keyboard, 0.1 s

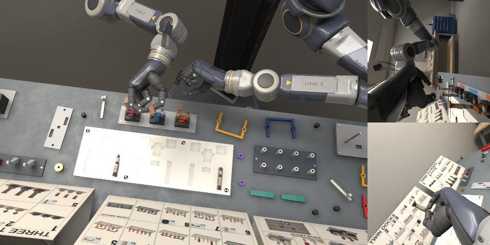R -63 744 305, 28 19 -94, -96 2 -29, 0, tips 18 36 106, 19 55 108, 6 45 62, -10 43 56, -22 42 50. L 15 822 419, -76 60 -26, 53 34 -78, 12, tips 15 -28 124, 15 -65 126, 6 -44 74, -10 -40 66, -21 -39 59. Base. Camera 1006, 2 93 36, 100 -2 0

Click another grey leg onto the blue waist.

R> r1 L> d5 r18 s14 e1
